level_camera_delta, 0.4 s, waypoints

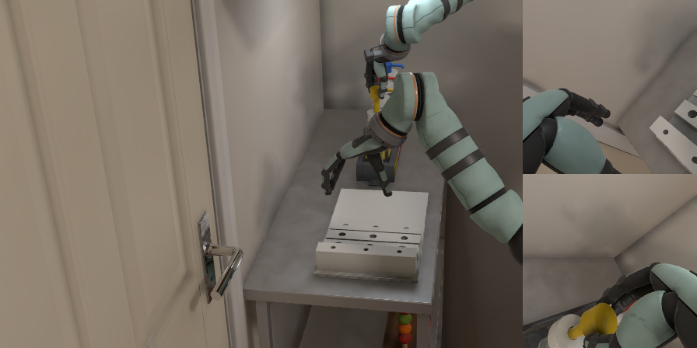R 209 628 1662, -1 100 4, -28 -4 96, 23, tips 13 20 104, 21 57 106, 6 55 105. L 119 638 1224, 0 100 -1, 95 0 -31, 81, tips 13 10 103, 18 -89 104, 3 -89 105. Base. Camera 828, -3 44 90, 100 7 0

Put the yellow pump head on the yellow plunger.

R500500500500500500508t500497500i500505500m500506500 L500500500500501500500 B500500500
